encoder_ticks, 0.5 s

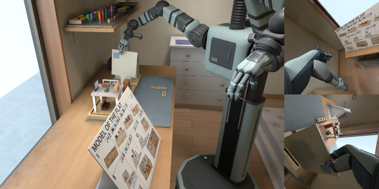R joints 154 57 -71 63 -74 -34 -83, 343 -654 996, 34 -29 -89, 63 77 -1, 1, tips 12 32 104, 20 45 106, 5 46 105, -9 36 47. L joints 156 -15 -66 114 -64 -20 -7, 434 355 1161, 0 0 -100, -100 0 0, 81, tips 13 10 103, 18 -89 104, 3 -89 105, -11 -90 102. Torso joints 727. Base. Camera 976 731 1458, -44 -77 -46, -87 50 -1
3799,2694,1238,2762,1203,1667,1107,1,12,32,104,20,45,106,5,46,105,-9,36,47,3825,1880,1298,3341,1318,1825,1965,81,13,10,103,18,-89,104,3,-89,105,-11,-90,102,727,0,0,2048

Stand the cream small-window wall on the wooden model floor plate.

3810,2368,1179,3123,1220,1794,1122,0,14,43,100,19,38,103,5,40,102,-9,36,47,3826,1879,1298,3343,1318,1826,1964,81,13,10,103,18,-89,104,3,-89,105,-11,-90,102,727,0,0,2048
